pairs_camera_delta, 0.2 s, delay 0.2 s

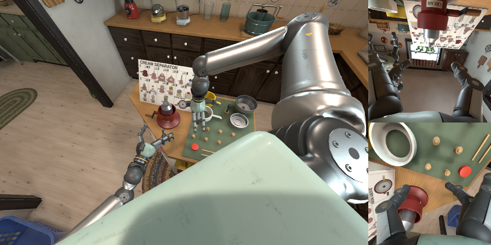R 67 -37 719, 0 54 84, 14 84 -53, 74, tips 0 -51 145, 23 102 129, 0 41 146, -23 102 130. L -157 41 650, 26 -82 52, -97 -22 15, 88, tips 0 57 146, 23 -102 130, 0 -49 147, -23 -102 130. Base. Head -29 57. Camera 740, 0 -54 -84

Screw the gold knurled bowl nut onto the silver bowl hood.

R: position x=+68 y=+51 z=-8 rotation rx=+0.0 ry=-8.8 rz=-14.0 grip=-22 thumb thumb_x=+0 thumb_y=+13 thumb_z=+0 index index_x=+0 index_y=+0 index_z=-1 middle middle_x=+0 middle_y=-10 middle_z=+0 ring ring_x=+0 ring_y=+0 ring_z=+0 | L: position x=+0 y=+0 z=+0 rotation rx=+0.0 ry=+0.0 rz=-0.1 grip=-6 thumb thumb_x=+0 thumb_y=-3 thumb_z=-1 index index_x=+0 index_y=+0 index_z=+0 middle middle_x=+0 middle_y=-3 middle_z=+0 ring ring_x=+0 ring_y=+0 ring_z=+0 | base forward=+0 left=+0 turn_left=+0.0
